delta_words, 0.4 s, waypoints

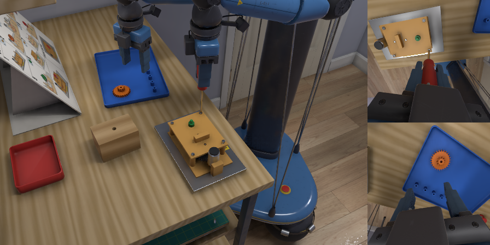R -139 614 841, 0 100 0, -84 0 55, 60. L 48 543 685, 0 100 -1, -11 1 99, 27. Base. Camera 723, 0 72 70, 100 0 0

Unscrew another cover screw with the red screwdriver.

R left 1 L down 2 ccw 52 close 26 B500500500
